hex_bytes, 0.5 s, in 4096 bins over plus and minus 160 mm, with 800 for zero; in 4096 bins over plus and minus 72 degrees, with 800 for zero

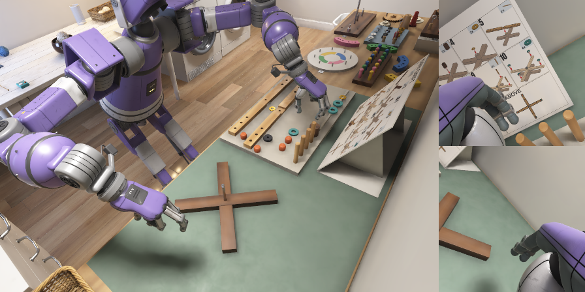R -200 563 340, 1 100 0, 97 -1 -23, 96, tips 15 -12 123, 24 105 124, 6 106 125, -10 40 66. L 240 589 733, -2 100 -2, -85 -1 52, 48, tips 15 -15 124, 24 -78 125, 6 -78 125, -10 -40 66. Base. Camera 736, -7 70 71, 99 10 0

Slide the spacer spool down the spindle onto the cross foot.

800800800800800800000800800800800800800800800800800800800585744A8680F7D96AA7F4800800800800800800800800800800800800800800800
